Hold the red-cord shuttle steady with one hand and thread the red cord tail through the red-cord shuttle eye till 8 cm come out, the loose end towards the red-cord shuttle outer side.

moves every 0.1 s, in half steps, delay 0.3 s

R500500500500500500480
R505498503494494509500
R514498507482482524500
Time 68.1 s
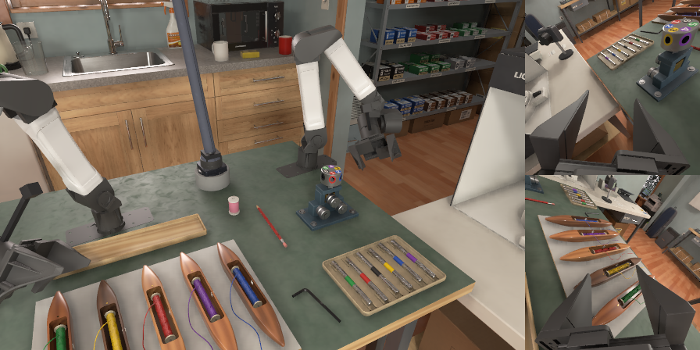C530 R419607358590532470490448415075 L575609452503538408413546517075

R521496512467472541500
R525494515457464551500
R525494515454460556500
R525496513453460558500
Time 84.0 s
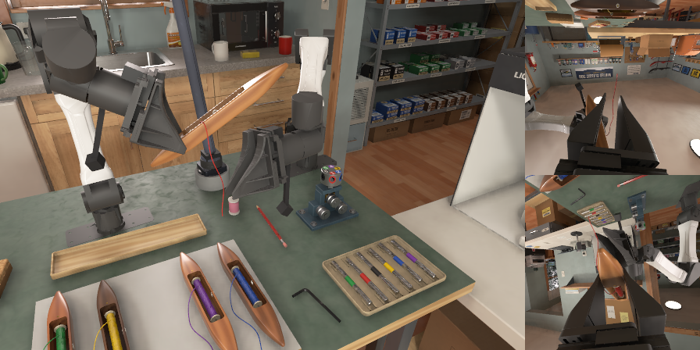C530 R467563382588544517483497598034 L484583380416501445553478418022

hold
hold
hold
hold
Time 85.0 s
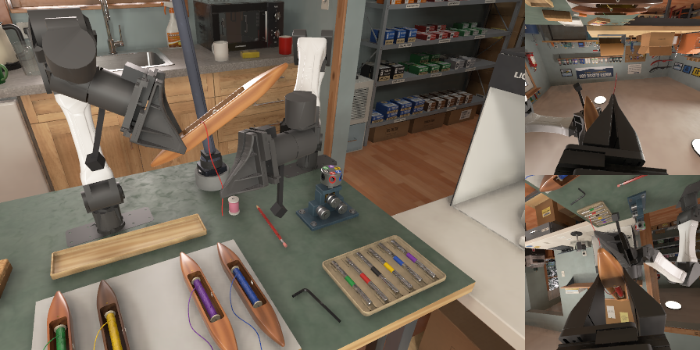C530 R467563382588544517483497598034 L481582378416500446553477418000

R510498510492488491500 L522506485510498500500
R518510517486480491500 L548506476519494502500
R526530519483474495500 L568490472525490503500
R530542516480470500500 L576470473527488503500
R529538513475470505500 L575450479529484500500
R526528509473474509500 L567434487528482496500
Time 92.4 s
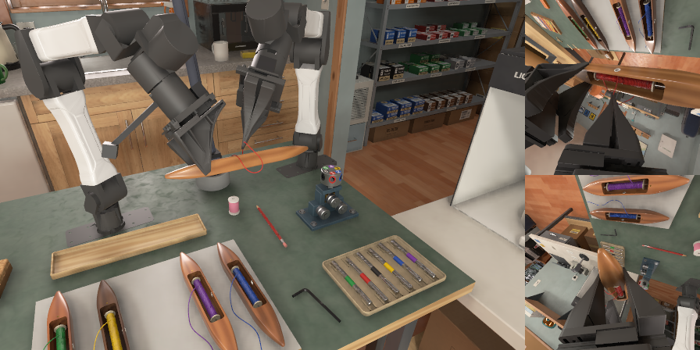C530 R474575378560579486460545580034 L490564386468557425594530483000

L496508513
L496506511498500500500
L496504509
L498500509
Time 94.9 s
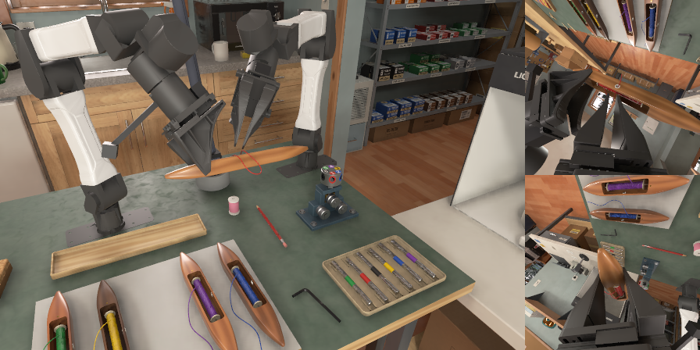C530 R474575378560579486460545580034 L488568396480542411593535495012

L491524506478470511500
L490532500480474510500
L491530498482476510500
L493526497485480507500
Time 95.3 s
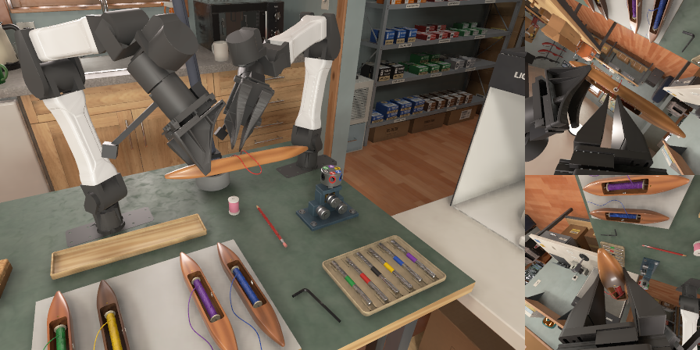C530 R474575378560579486460545580034 L486571398495527404590543508012

L494520499491486506500
L496516501495492503500
L496512501
hold
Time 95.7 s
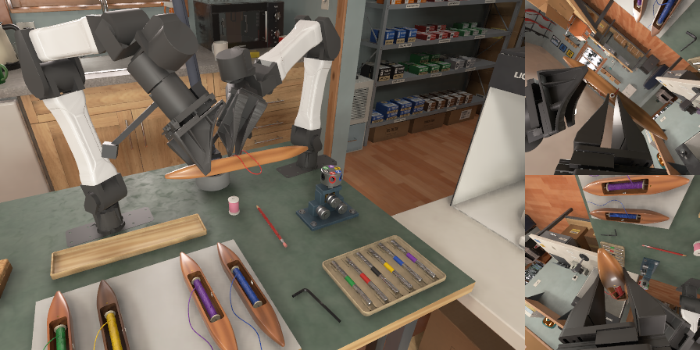C530 R474575378560579486460545580034 L485575398509515402586549515012

hold
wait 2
L502506491500500500513
L505504483
L505506476500500500500
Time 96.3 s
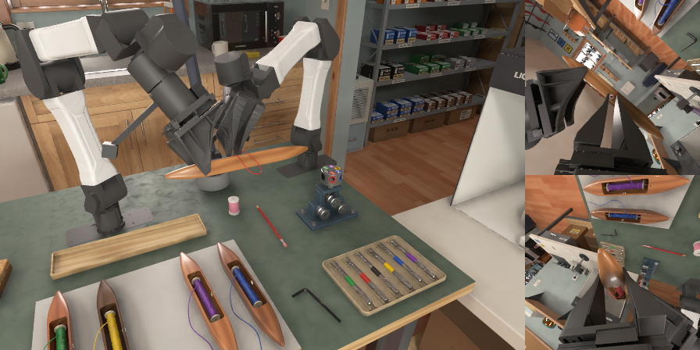C530 R474575378560579486460545580034 L485576398511513401585551516012

L509506474
L509500472
L505496475
L504496477
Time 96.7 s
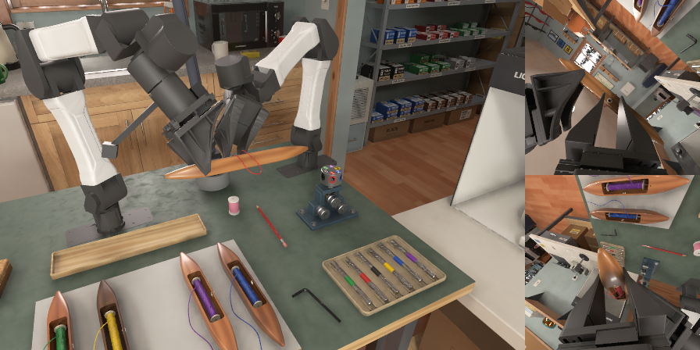C530 R474575378560579486460545580034 L486578395511514402585550517025

L503496483
L501496485
hold
L498494492
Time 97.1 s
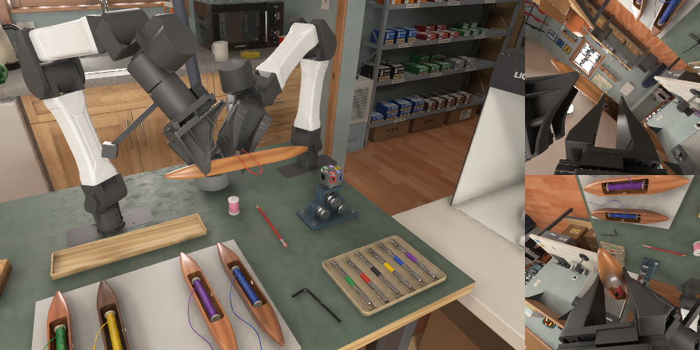C530 R474575378560579486460545580034 L487579391511514402585551517025

hold
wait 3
L497492495498502500475
hold
hold
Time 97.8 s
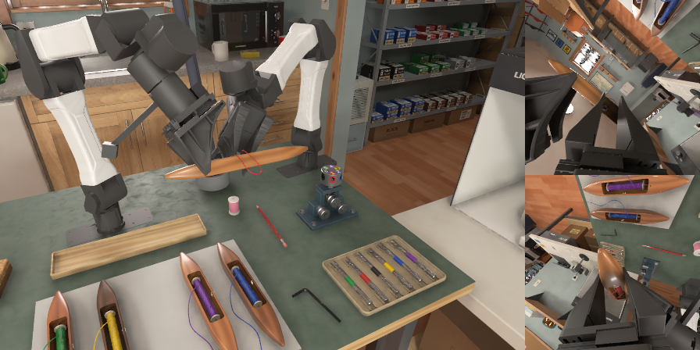C530 R474575378560579486460545580034 L488579391511514402585551517025

hold
L499492494
hold
hold
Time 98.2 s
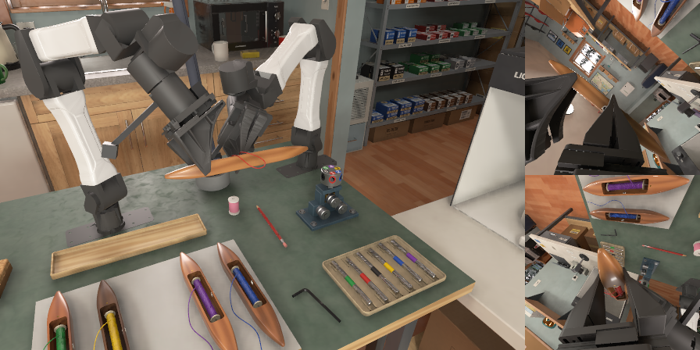C530 R474575378560579486460545580034 L488579391511514402585551517000

hold
L494496511496500501500
L489500527496498503500
L489510539
L487516545
L485520548
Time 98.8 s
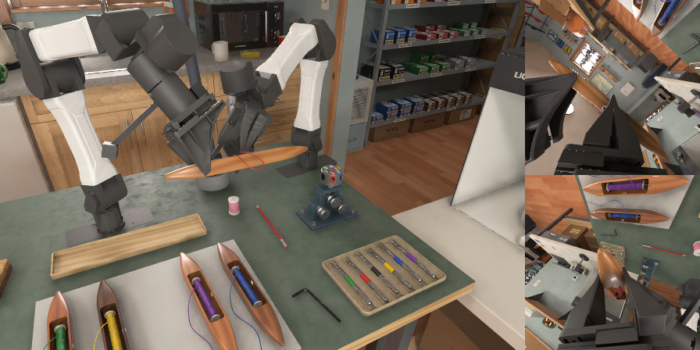C530 R474575378560579486460545580034 L487579391511513401585551516000

L483520546
L485520546
L488520543
L491514535
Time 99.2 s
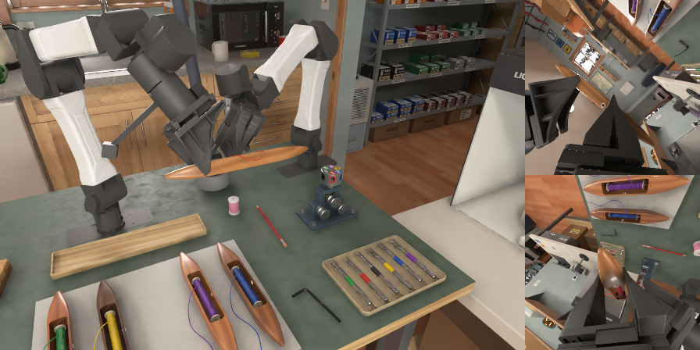C530 R474575378560579486460545580034 L484582399511513402585551517000

L493508524
L497502515
L500498508
L501496504
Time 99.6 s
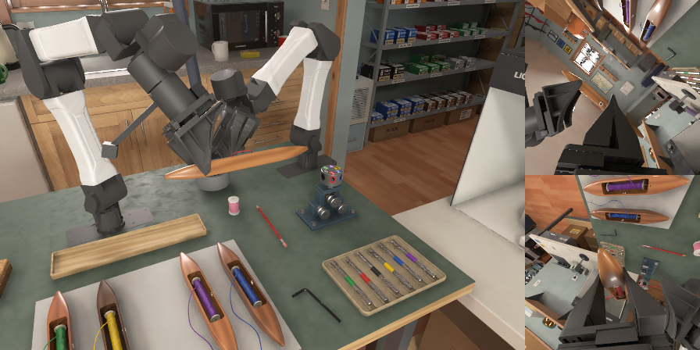C530 R474575378560579486460545580034 L481587407511513402585551517000

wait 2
L500494502496500503540
hold
L503496504498500502500
L503498504
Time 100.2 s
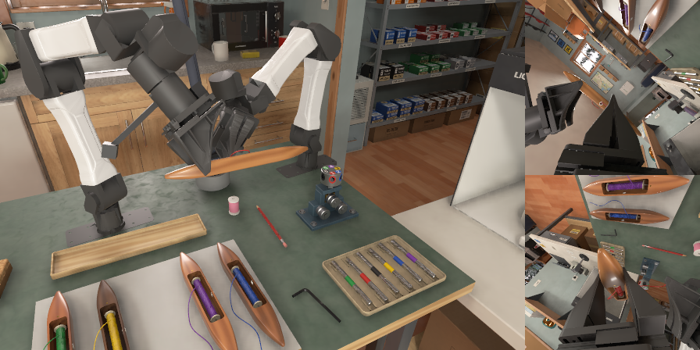C530 R474575378560579486460545580034 L481588408511513402585551517000

hold
hold
hold
hold
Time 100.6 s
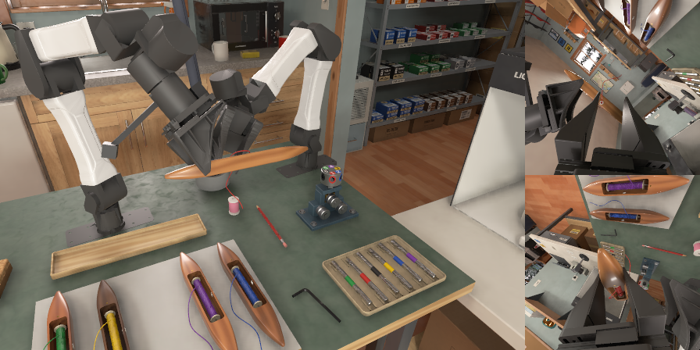C530 R474575378560579486460545580034 L481587408511512401584552516040

L503500516502500500500
L505496538504502497500
R505492495498506492500 L518486549507506495500
R506498499502516491500 L536472546514510489500
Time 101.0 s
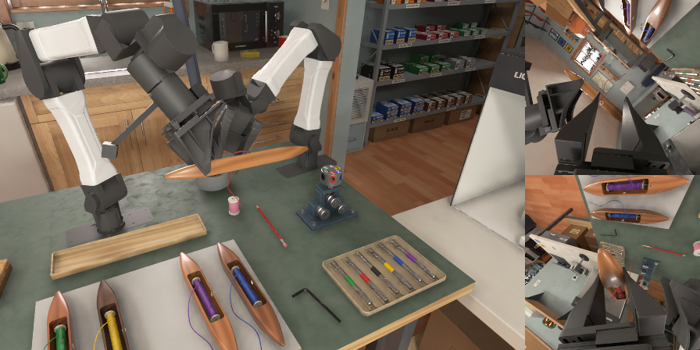C530 R474575378560579486460545580034 L481587408511512401584552516040

R502506502506528491500 L552464536522514485500
R500512500510538490500 L555460528524518485500
R500516500512542489500 L559456519524518485500
R500518498512544487500 L558458515524518485500
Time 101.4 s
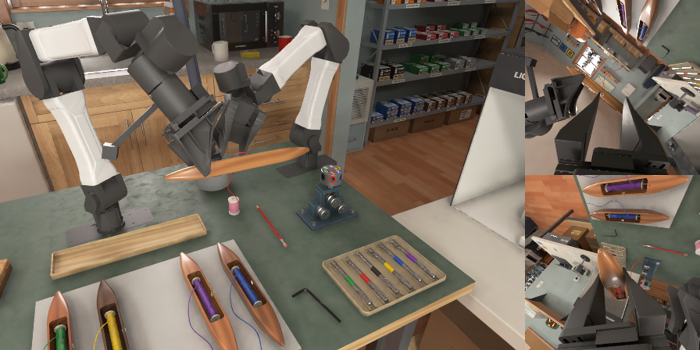C530 R474576378560578485464544582034 L484584416508517402587547515040

R500518498512546487500 L558460515523518483500
R498518498512546487500 L560460516523518483500
R500522498512548489500 L558464517523518483500
R502528498515546491500 L551472512522516485500
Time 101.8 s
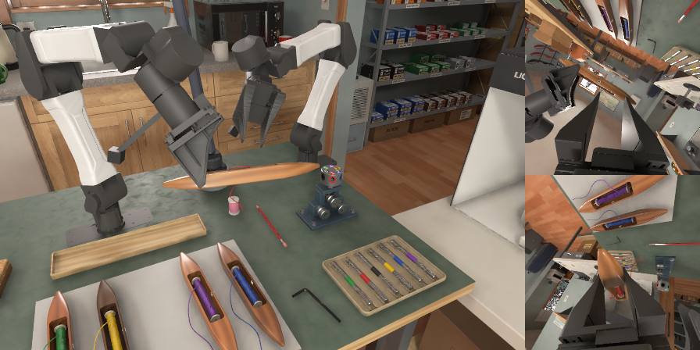C530 R473581378556579476490536593034 L495578420499533406593534511040

R504530497515546491500 L541480510518512488500
R503532495515546491500 L528484507513508491500
R499532494513548493500 L515488505507506495500
R495530493513548493500 L509494502
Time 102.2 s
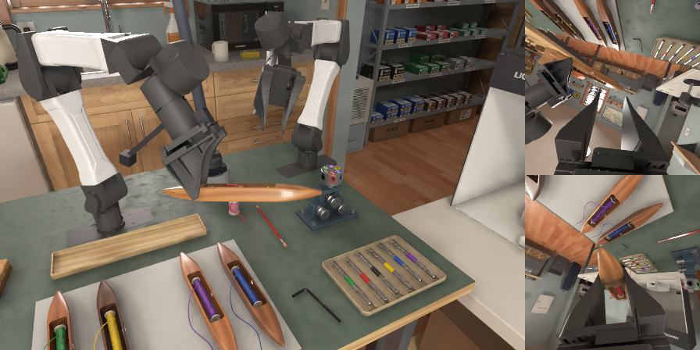C530 R471587379550580467521526594034 L505572422493548413597522504040

R492532491513550493500
R491532496513548493500
R486536493513548491500
R479542486514548487500
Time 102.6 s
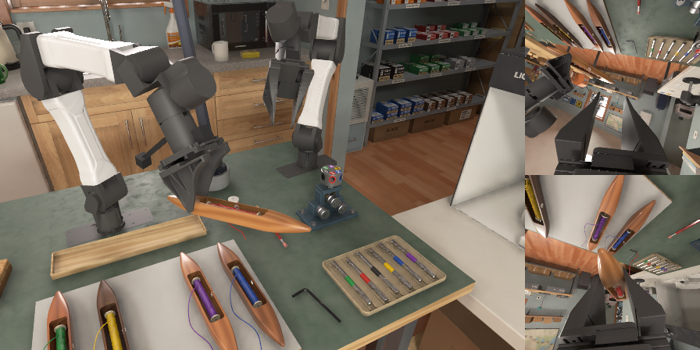C530 R469594379540583462551515585034 L509570423491553416598518501040

R469554476512544487500
R455564468510542488500
R443566460506532491500
R433562452502522491500
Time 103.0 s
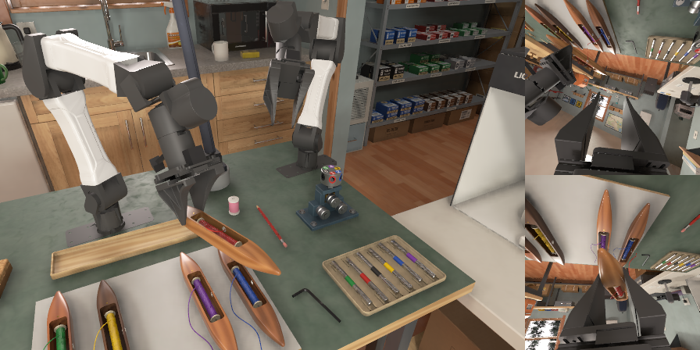C530 R465602378531586460575504566034 L509570423491553416598518501040

R438560453501510494500
R450566463499504496500
R469560476
R485550485
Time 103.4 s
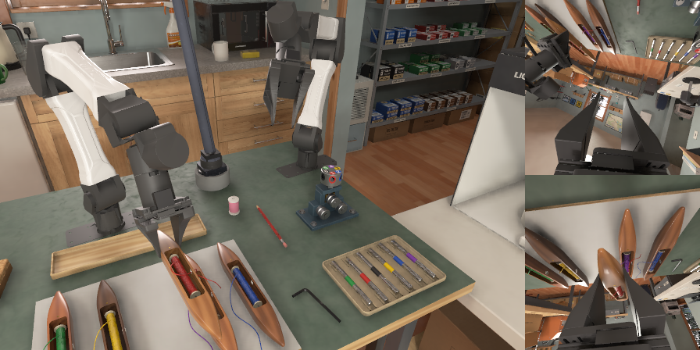C530 R453616372524589460588497547034 L510570423491553416598518501040

R498536490
R503526495
R503520495
R503518495
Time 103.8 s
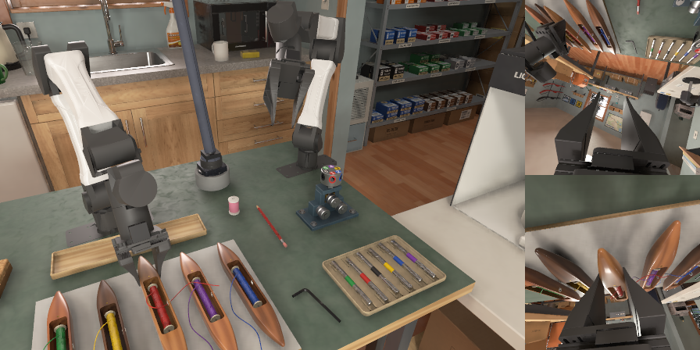C530 R445628367524589461589496545034 L510570423491553416598518501040

R505514495
hold
hold
hold
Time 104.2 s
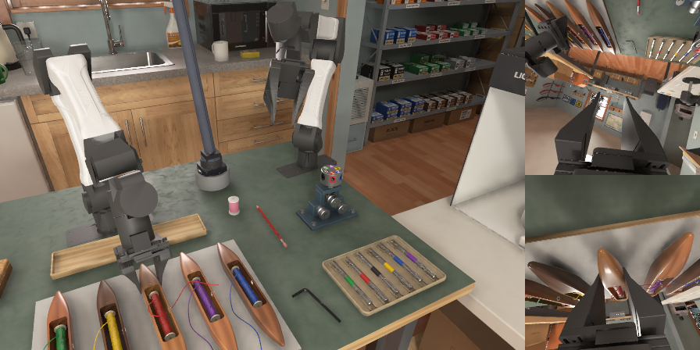C530 R445632367524588460589496545034 L510570423491553416598518501040

R498508502502498502521
hold
hold
hold
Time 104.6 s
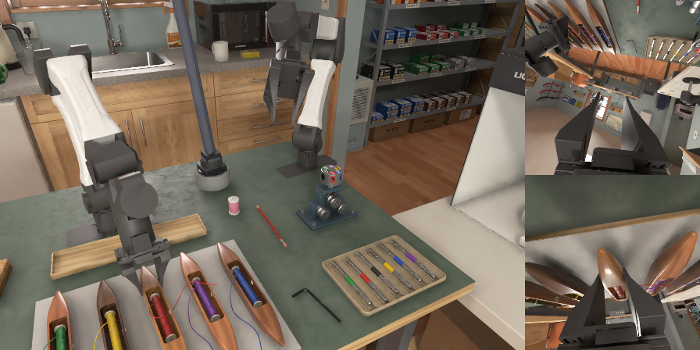C530 R446633367525588459589496545035 L510570423491553416598518501040

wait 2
R500492502500500500500
R501464504498500500500
R497434505496500499500
R493408504495500497500
R478404504497500496500
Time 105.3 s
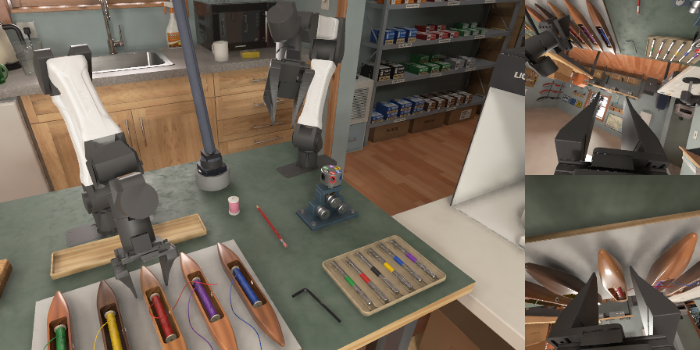C530 R445632367524588460589496546055 L510570423491553416598518501040

R459414508
R441424510
R433430509
R438440508
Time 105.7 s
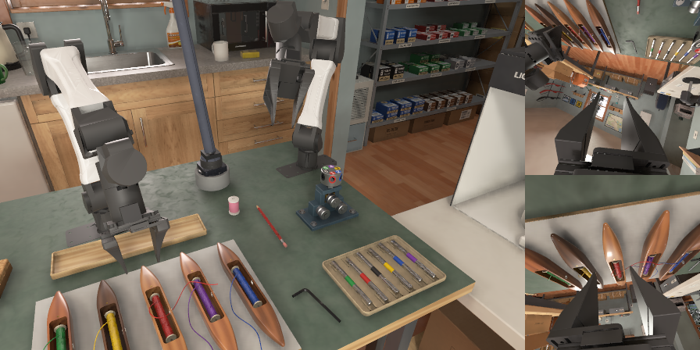C530 R442617368525587459589496546055 L510570423491553416598518501040

R455454509
R473470507
hold
hold
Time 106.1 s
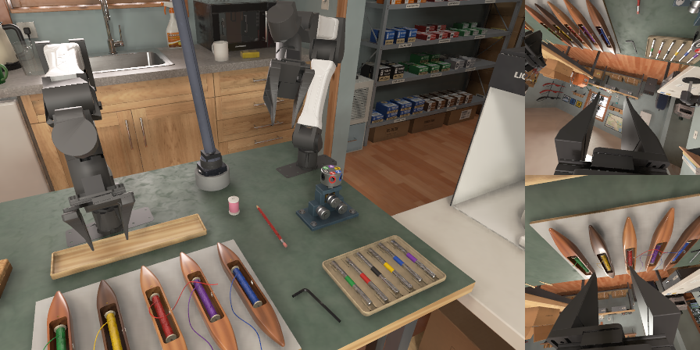C530 R430605370524588459589496545055 L510570423491553416598518501040

hold
hold
hold
hold
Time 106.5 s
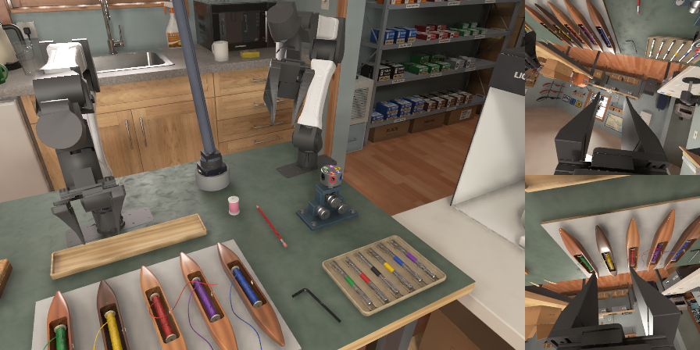C530 R428603371524588459589496545055 L510570423491553416598518501040

hold
hold
hold
hold
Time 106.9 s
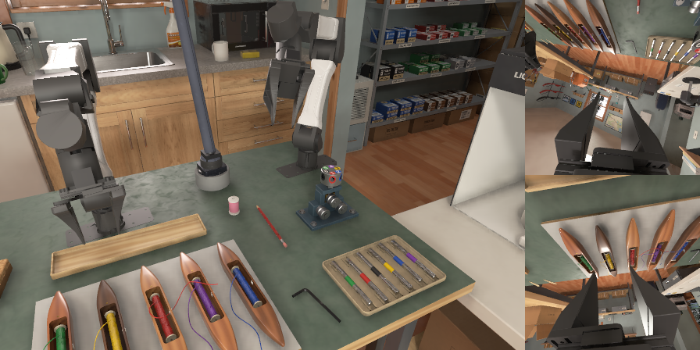C530 R428603371524588459589496545055 L510570423491553416598518501040

hold
hold
hold
hold
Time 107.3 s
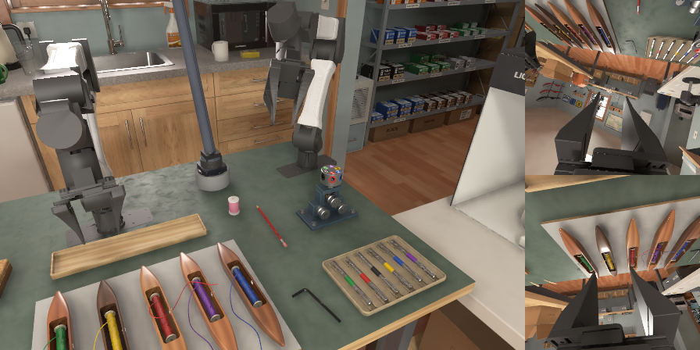C530 R428603371524588459589496545055 L510570423491553416598518501040

done
